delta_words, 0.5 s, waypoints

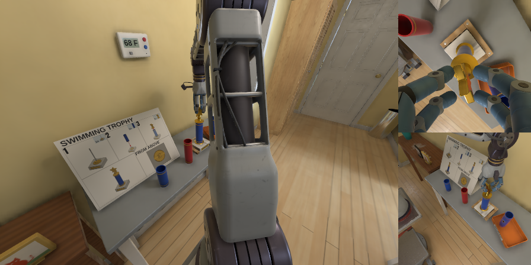R 1 291 677, 0 100 -1, -16 1 99, 22, tips 19 -20 147, 18 18 147, -18 20 147, -18 -19 147. Camera 544, 0 55 84, 100 0 0

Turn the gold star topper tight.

R down 1 cw 68 close 1t499501500i500500500m500498499r500500501
